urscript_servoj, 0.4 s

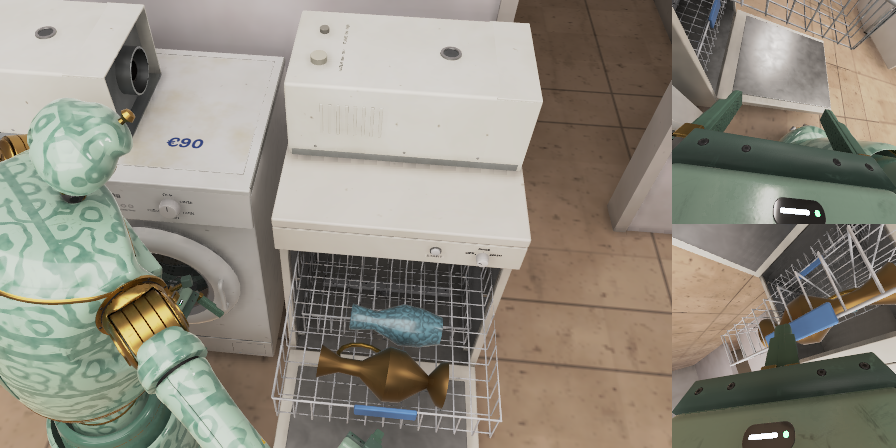R joints 17 77 -65 83 41 33 20, 412 -473 93, 75 34 -57, -28 94 20, 0. L joints -10 20 -37 99 -145 26 -45, 283 22 23, 40 -68 -61, -78 -61 17, 110. Torso joints 214. Camera 17 -806 1420, 41 49 -77, 78 -63 1
servoj([0.2929, 1.3361, -1.1297, 1.4421, 0.7204, 0.5735, 0.3544]) # right
rq_move(255) # right
servoj([-0.1740, 0.3519, -0.6447, 1.7294, -2.5304, 0.4515, -0.7819]) # left
rq_move(0) # left
set_torso([0.214])

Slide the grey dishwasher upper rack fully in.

servoj([0.2924, 1.3242, -1.1145, 1.4532, 0.7471, 0.5470, 0.3280]) # right
